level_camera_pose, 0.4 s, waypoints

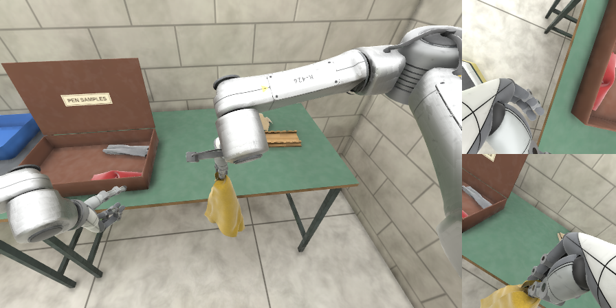R -24 419 370, -7 100 0, -12 0 99, 0, tips 17 44 135, 26 58 137, 8 53 136, -11 47 60. L -334 518 352, 35 37 86, 33 -91 25, 59, tips 13 -14 134, 26 -89 136, 7 -89 135, -11 -43 71. Base. Camera 1508, 0 69 73, 100 0 0
R494605343493600500488500599000t500500500i500500500m500500500r500500500 L416630338535537586533409525059t500500500i500500500m500500500r500500500 B500500500

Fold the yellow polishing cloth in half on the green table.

R496598345487599499488500599000t503527489i496485494m497488493 L423628338546525585546411501059t499500500
